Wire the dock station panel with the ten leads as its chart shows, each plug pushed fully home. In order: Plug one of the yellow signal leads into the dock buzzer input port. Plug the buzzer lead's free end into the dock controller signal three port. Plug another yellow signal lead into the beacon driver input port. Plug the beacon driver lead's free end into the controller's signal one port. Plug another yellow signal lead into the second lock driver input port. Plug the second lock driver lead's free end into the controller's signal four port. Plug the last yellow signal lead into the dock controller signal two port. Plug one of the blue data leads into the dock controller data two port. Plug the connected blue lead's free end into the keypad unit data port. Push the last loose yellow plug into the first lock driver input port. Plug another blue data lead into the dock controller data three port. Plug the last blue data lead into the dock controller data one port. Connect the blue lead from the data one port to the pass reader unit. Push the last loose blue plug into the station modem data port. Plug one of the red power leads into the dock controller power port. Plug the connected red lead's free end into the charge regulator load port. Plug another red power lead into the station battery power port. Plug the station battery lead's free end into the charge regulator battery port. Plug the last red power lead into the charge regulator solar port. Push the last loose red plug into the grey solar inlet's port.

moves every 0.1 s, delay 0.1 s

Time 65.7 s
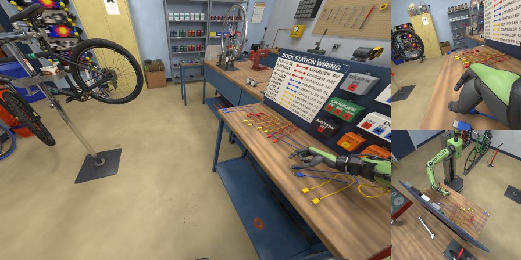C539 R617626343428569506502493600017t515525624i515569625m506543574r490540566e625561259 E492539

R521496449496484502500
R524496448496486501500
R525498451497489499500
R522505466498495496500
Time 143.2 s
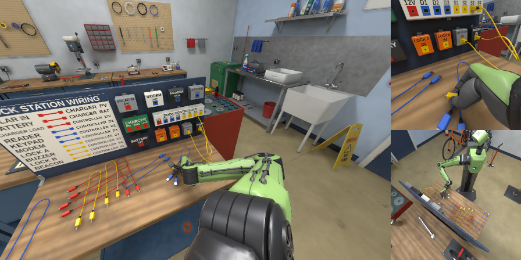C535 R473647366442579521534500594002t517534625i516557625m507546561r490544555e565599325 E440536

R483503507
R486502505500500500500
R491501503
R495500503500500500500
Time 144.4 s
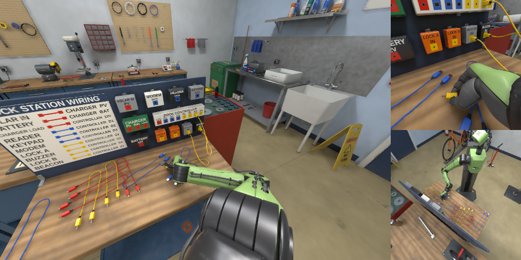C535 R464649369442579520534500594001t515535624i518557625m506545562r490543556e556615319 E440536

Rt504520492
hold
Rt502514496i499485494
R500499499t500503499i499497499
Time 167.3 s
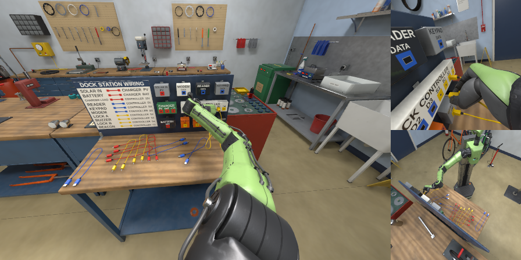C535 R520599438501567575599492506000t516537624i516559625m506544563r490542556e540587345 E440536

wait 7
R500499503498499501500
R500498507496498501500
R499499507497499501500
R500500505499500502500
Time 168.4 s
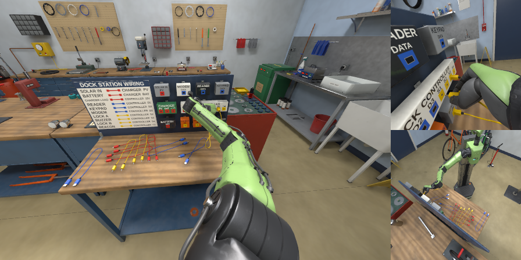C535 R520599440500569572599493507000t516537624i516559625m506544563r490542556e538587346 E440536

R500499504500500502500
R500499504
R500499503500500501500
R499500503500500501500
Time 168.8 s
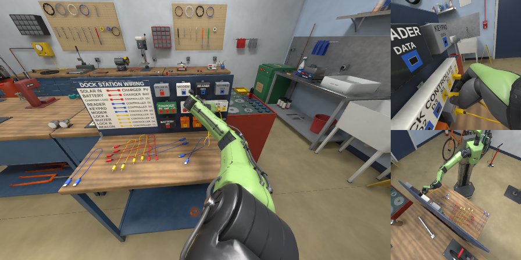C535 R520599442497570572600496508000t515537624i516559625m506544563r490542556e536586346 E440536

R499501502500500501500
hold
hold
R500500501500503504500t504534482i507465481m500501499r500501500
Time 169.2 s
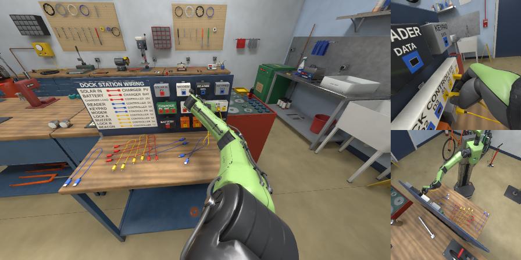C535 R520598442496570572600497508000t515537624i516559625m506544563r490542556e536586347 E440536

R500501501499506508500t505536481i508464480
R500501502499506508500
R500501503499505507500i508463479
R500501504499503505500
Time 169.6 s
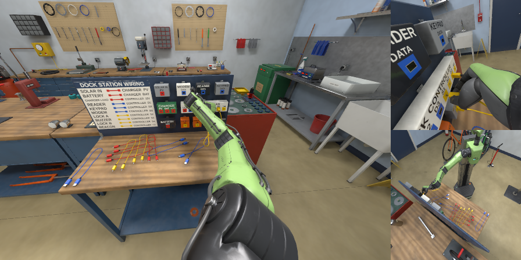C535 R520598443495570571600505501000t515537624i516559625m506545563r490543556e533586348 E440536

R500501504500502504500
R500502505500502504500
R500502506499502504500
R499502506499501504500
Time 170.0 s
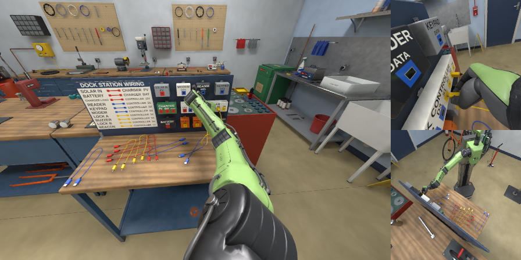C535 R520598444494570571599512497000t513538624i516559625m506545563r490543556e530585349 E440536

R499501505500501504500
R499502506500501504500
R499502507500501504500t509535481i508463479
R499502508500501504500
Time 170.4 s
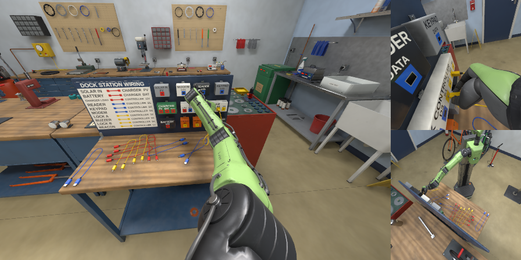C535 R519598445492571570598518494000t511538623i516560625m506545563r490543556e527584350 E440536

R499503508500500503500
R498503509501499502500t509535481
R498503510501499502500
hold
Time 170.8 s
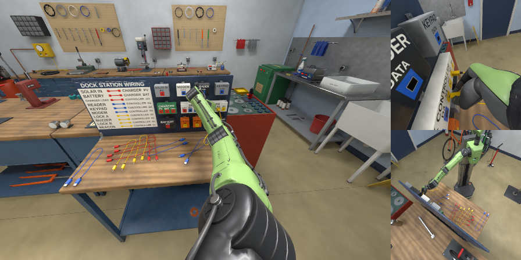C535 R519598446490571570597522492000t509539623i515560625m506545563r490543556e526583351 E440536

hold
hold
R498504507
Rt512532483i508463480
R498504505501496496500t511530485i507465482
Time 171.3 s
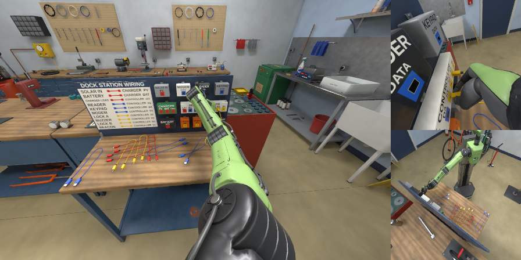C535 R519598446490570570597523492000t507540622i515560625m506545563r490543556e525582351 E440536

R498504502502493491500t510526488i506469485
R499504501502494491500t504512496i502485495
Rt499500500i499500500
Rt499499500i500502500
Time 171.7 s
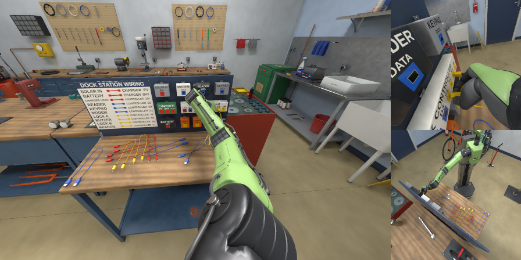C535 R520598445492570571599513498000t508539623i516560626m506545563r490543556e529585349 E440536

R498502502500499500500t500498499i500503500
Rt500497499i500503499
Rt503490500i500507499m500500502r500499503
Rt505490502m500499507r500497506
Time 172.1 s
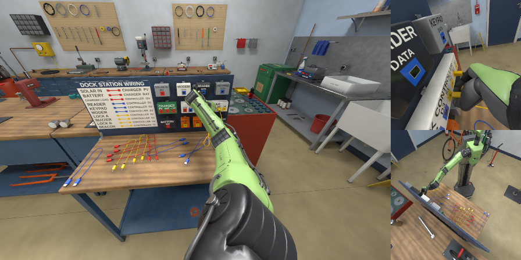C535 R520599445492570571599513499004t507536622i515564626m506545563r490543556e530585348 E440536

Rt506493502i500502500m500499506r500497507
Rm500500506r500499506
Rt503499501m500500502r500500504
Rm500500502
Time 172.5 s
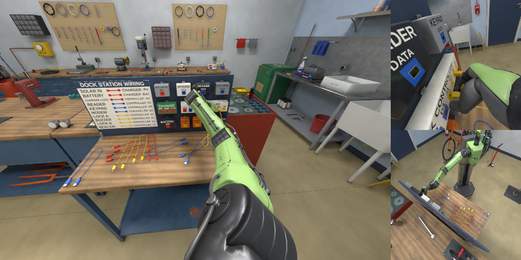C535 R520599445492570571599513499015t513527624i515569625m506544569r490540563e530585348 E440536

Rm500500502
Rr500500501
Rm500500502
Rm500500502
hold
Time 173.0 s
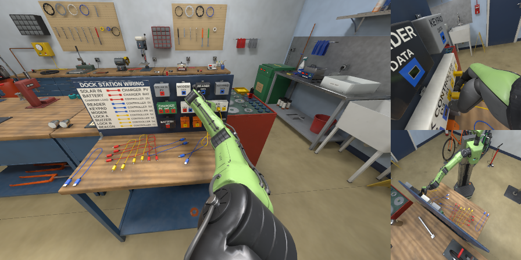C535 R520599445492570571599513499015t515526625i515568625m507544572r490540566e529585348 E440536

R500500498502500499500m500500501
R501500496505500497500
R501501495506500496500
R501502495506500496500t501502499
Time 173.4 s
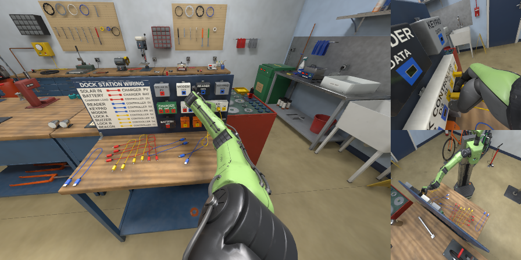C535 R520599444494567574600510499015t515526625i515568625m507544574r490540566e532586347 E440536

R501501495507499496500t501504499i500499500
R501501495507499496500t501511497i501492498m500500499r500500499
Rt500501500i500497500m500500501r499500500
R500500499502500499500t500506499i500494499m500499500r500500499
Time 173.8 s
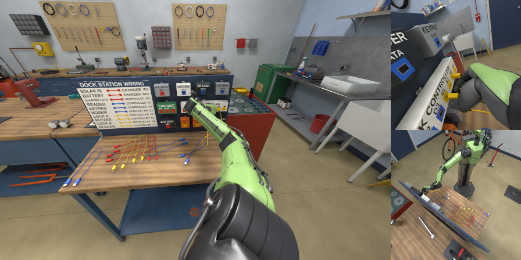C535 R520599442497560580600504501006t516533623i516564624m507544573r490540566e538587346 E440536

Rt501512497i501488497m500500497r500500497
R500500500500500500500t502518494i503483494m500500497
Rt502522491i503480492m500500497r500500497
Ri503481492m500500497r500500497
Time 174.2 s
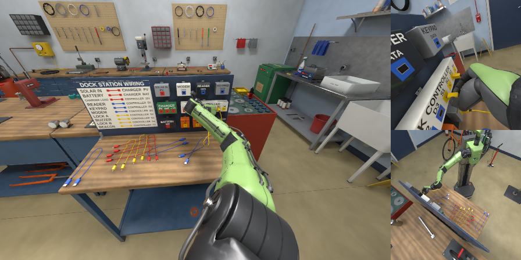C535 R521599442497559581600504501001t516536623i516559624m507544571r490540563e539587345 E440536

Rt502523491i504479491m500500497
Rm500500497r500500497
Rm500500497r500501497
Rm500500497
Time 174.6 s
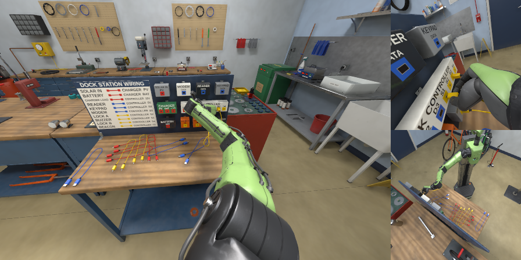C535 R520599442497559581600504501000t515536623i516559624m507544567r490540559e539587345 E440536

hold
Rt503523490i504478490m500500497r500501498
R500500499500499499500t504531485i505471485m500501498
R500500499500498497500t504532484i506470484r500501499
R500500500500498499500t504533483i506469483r500501499
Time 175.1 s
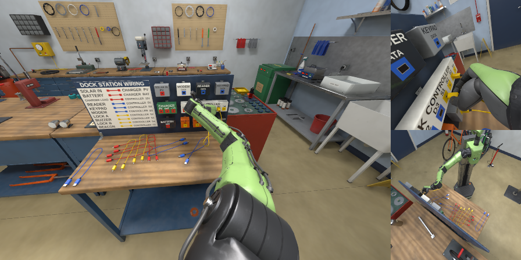C535 R520599442497559581600503501000t515537623i516559624m507544563r490542556e539587345 E440536

R499499502500500502500
R499500503500502504500
R499500504500502505500
R499501505500502505500
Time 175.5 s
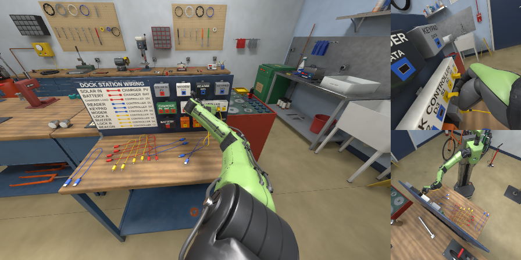C535 R520599443496559581600505501000t514537623i516559624m507545563r490543555e538587346 E440536

R499501505500502505500
R499502506500502505500
R499502507500502505500t508532484
R499502507500502505500
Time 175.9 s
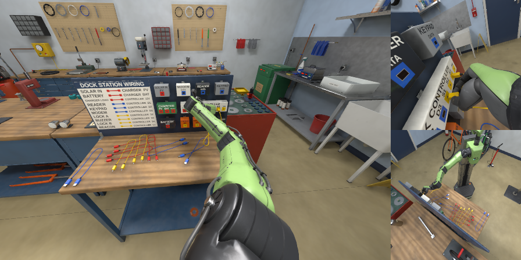C535 R520599444495559581599512497000t512538622i516559624m507545563r490543555e535587347 E440536

R499503508500502505500
R499503509t507533483i506468483
R499503509500500502500
R499502507
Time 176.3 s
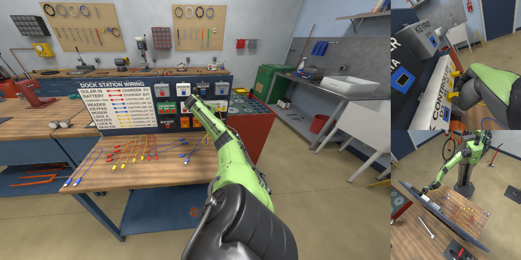C535 R520599445494559581598518494000t513538623i516559624m507545563r490543555e533587348 E440536

R499502507501499501500
hold
R499503506
hold
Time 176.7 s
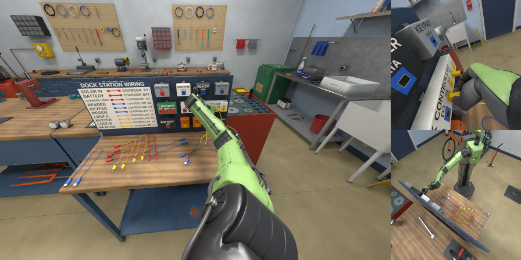C535 R519598446494559581598519494000t511538622i516560624m507545563r490543555e532587348 E440536

hold
hold
R500503503500496495500t507525489i505474488
R500502500500493490500t502509497i501491497
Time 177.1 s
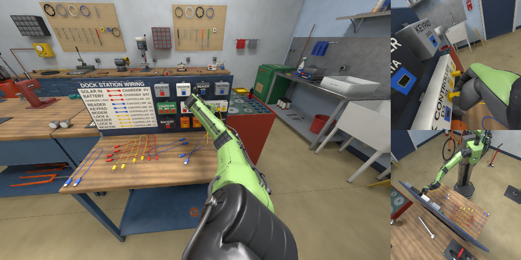C535 R519598446494559581598519494000t511539622i516560624m507545563r490543555e532587348 E440536

R500502500500495492500t499500500i500501500
R500501500t498499499i500502500
R500500500t499498499i501503500
R500499498t499498499
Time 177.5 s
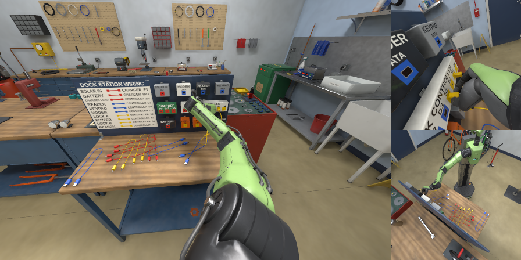C535 R520599444495559580600509500003t512536623i516562624m507545563r490543555e536587346 E440536

R499491490500502498500i500502500
R496482480499502495500t500498500i499500500r500500501
R486474469498496490500t502495502i499500501m500499505r500498505
R476471463497490485500t503494502i500501501m499500506r500497506
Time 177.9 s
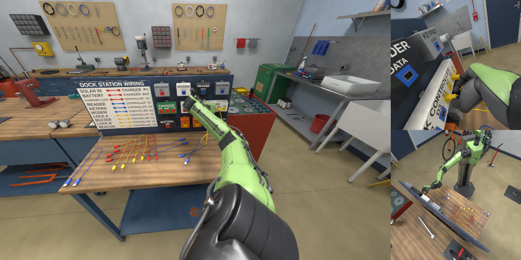C535 R519595440498560580600506498006t511534622i516564624m507545563r490543556e537586346 E440536

R469477467496484484500i500501501m500499504r500498507
R466485475496479484500t502495501i500503500m500498504r500499505
R464493480496477483500i499503500m500499504r500500504
R464496482497476484500m500499503
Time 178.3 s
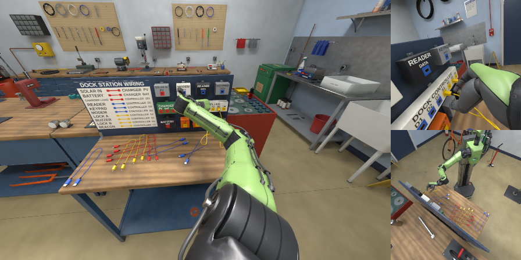C535 R507585426495564577597483520012t514528624i516566625m507543569r490540563e542584345 E440536

R462499481498476485500m500500502
R460503477499476487500m500501502
R457509473500475490500
R457513470501476493500
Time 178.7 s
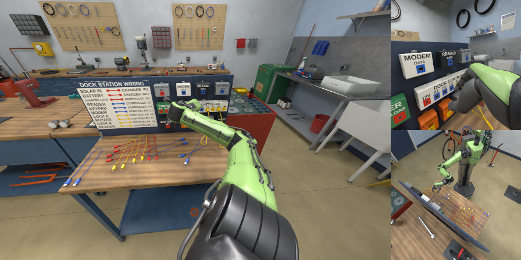C535 R490585417484569571577464553015t515525624i515568625m507543573r490540566e544586344 E440536

R466514475501481497500
R476512482500487501500
R487507491500494502500
R495503497
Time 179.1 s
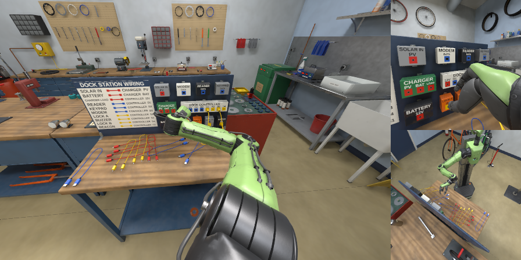C535 R476591406469569565557459571016t515525624i515568625m507543574r490540566e547589342 E440536

hold
hold
hold
B507500505
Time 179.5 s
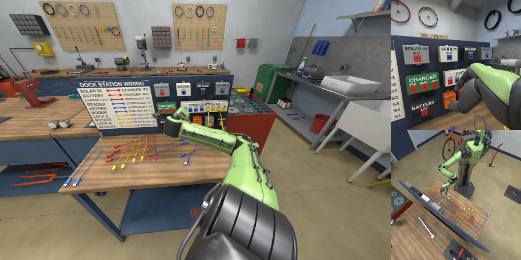C535 R474591405467569565556459572016t515525624i515568625m507543574r490540566e547589342 E440536

B520500513
B533501523
B544501531
R495501501 B553502536
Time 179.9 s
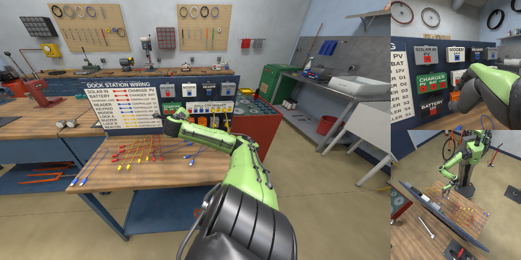C535 R474591405466568565556460572016t515525624i515568625m507543574r490540566e545589342 E440536

B559502539
R499499499500500500500 B561502541
B560502540
B555502537
